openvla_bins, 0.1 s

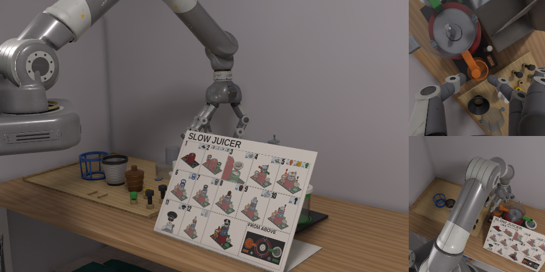R 66 3 1673, 5 99 9, -97 7 -23, 47, tips 0 -37 175, 30 122 159, 0 34 178, -30 123 158. Base. Camera 595, -2 -97 -22

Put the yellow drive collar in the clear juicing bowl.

117 123 130 128 125 128 80 128 128 128 128 128 128 128 128 128 128 128 128 128 128 128
